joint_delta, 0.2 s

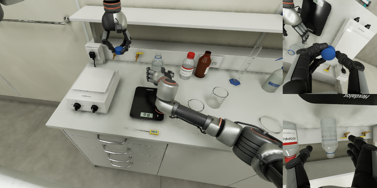R joints 53 10 -80 83 -11 -58 -12, 738 59 108, 90 24 -37, -26 97 0, 98, tips 0 -59 145, 23 57 147, 0 57 147, -23 57 147. L joints 119 32 -121 69 -62 86 147, 635 239 288, 0 0 -100, -45 89 0, 32, tips 0 22 144, 23 -14 144, 0 -28 147, -23 -16 145. Torso joints 766. Base. Camera 127 18 595, 66 15 -74, 23 -97 0

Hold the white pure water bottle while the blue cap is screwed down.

R502495501487501508500499t500499500i500500500m500500500r500500500 L500501500500500500500485t500476490i500505498m500528490r500509496 B500500500
